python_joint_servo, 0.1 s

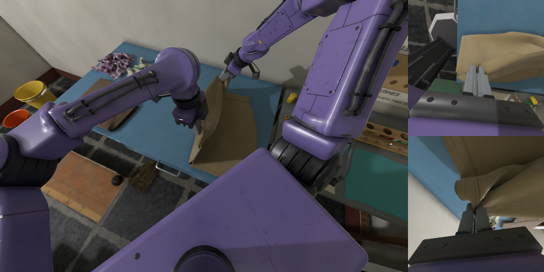R joints 157 24 -25 110 44 -27 -93, 515 -434 958, 48 15 -86, -51 85 -13, 9. L joints 96 -5 98 91 -40 -113 -15, 317 -159 1024, -12 -7 -99, 51 -86 0, 4. Torso joints 735. Base. Head -35 62. Camera 103 -37 1432, 38 -27 -88, -57 -82 0
right.servo_j([2.736, 0.420, -0.438, 1.920, 0.766, -0.472, -1.624])
right.gripper.move(0.009)
left.servo_j([1.679, -0.095, 1.709, 1.583, -0.704, -1.964, -0.256])
left.gripper.move(0.004)
torso.move(0.735)
base.move(0.000, 0.000, 0.000)
head.move(-0.611, 1.081)

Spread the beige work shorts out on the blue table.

right.servo_j([2.715, 0.416, -0.410, 1.906, 0.766, -0.460, -1.623])
right.gripper.move(0.004)
left.servo_j([1.681, -0.077, 1.708, 1.587, -0.701, -1.964, -0.257])
left.gripper.move(0.001)
base.move(-0.001, 0.000, -0.014)
